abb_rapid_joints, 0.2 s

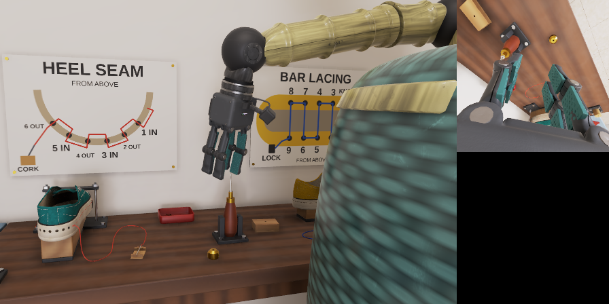R joints 129 21 80 120 112 71 -121, 521 131 185, 20 12 -97, -60 80 -3, 44. Torso joints 416. Camera -180 319 315, 95 -27 -14, -27 -96 2
MoveAbsJ [129.0,20.5,80.3,119.8,112.0,71.5,-121.5], vmax, fine, tool0;
g_MoveTo 44.0;
Set_torso [416.4];

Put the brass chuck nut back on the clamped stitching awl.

MoveAbsJ [125.1,15.9,79.1,118.0,116.1,73.4,-123.2], vmax, fine, tool0;
